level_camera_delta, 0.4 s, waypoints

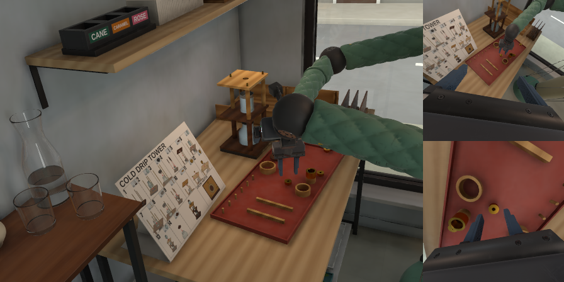R 212 860 1271, 0 100 0, -100 0 -6, 45. L 129 496 891, -2 64 77, 100 0 3, 110. Camera 927, -4 49 87, 100 9 0

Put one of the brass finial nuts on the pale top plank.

R499544500499500500500 L500500500
